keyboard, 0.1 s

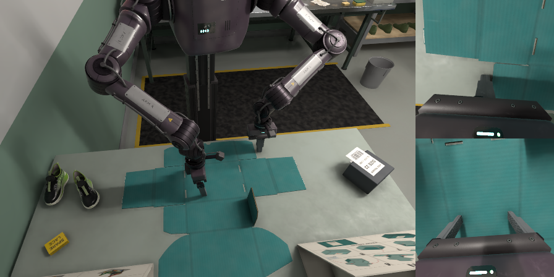R -26 823 508, 15 99 2, 11 0 -99, 105. L 215 825 664, 3 98 -18, -99 1 -11, 0. Base. Camera 839, -1 75 66, 100 1 0

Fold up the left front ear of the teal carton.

L> a2
